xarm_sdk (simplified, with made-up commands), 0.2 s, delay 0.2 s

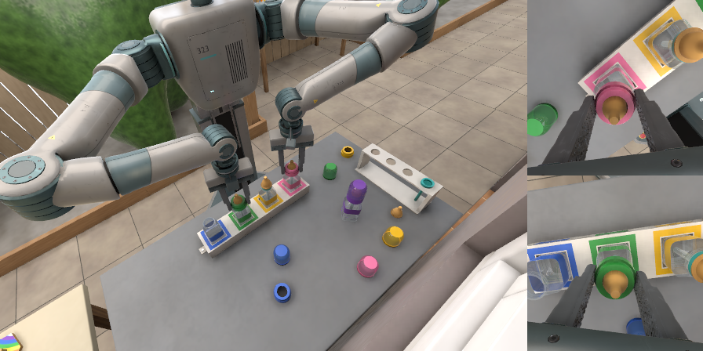R 431 -168 134, 0 0 -100, 22 98 0, 51. L 416 52 135, 0 0 -100, -46 -89 0, 51. Base. Camera 863 -262 760, -59 27 -76, 52 85 -10
right.set_servo_cartesian([431.0, -167.5, 133.6, -179.9, -0.1, 167.3])
right.set_gripper_position(339)
left.set_servo_cartesian([415.6, 52.3, 134.6, -180.0, 0.1, -27.3])
left.set_gripper_position(339)
base.move(0.0, 0.0, 0.0)

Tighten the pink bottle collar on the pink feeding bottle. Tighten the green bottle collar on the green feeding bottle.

right.set_servo_cartesian([430.7, -168.1, 132.6, -179.8, -0.1, 112.3])
right.set_gripper_position(309)
left.set_servo_cartesian([416.2, 52.3, 133.7, -179.9, 0.1, -82.4])
left.set_gripper_position(308)
